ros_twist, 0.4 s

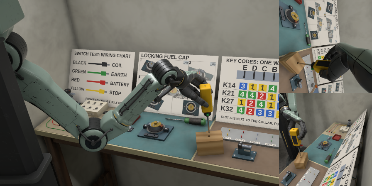R 337 -587 241, 5 -63 -78, 99 10 -1, 36, tips 20 28 148, 27 83 149, 5 83 150, -16 82 145. Camera -899 -640 949, 86 21 -46, 15 -98 -16

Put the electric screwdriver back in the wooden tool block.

twist: {linear: {x: -0.001, y: 0.001, z: -0.015}, angular: {x: 0.00, y: 0.00, z: 0.00}}
gripper: {position: 0.021}
thumb: {thumb_x: 0.000, thumb_y: 0.000, thumb_z: 0.000}
index: {index_x: 0.000, index_y: 0.000, index_z: 0.000}
middle: {middle_x: 0.000, middle_y: 0.000, middle_z: 0.000}
ring: {ring_x: 0.000, ring_y: 0.000, ring_z: 0.000}
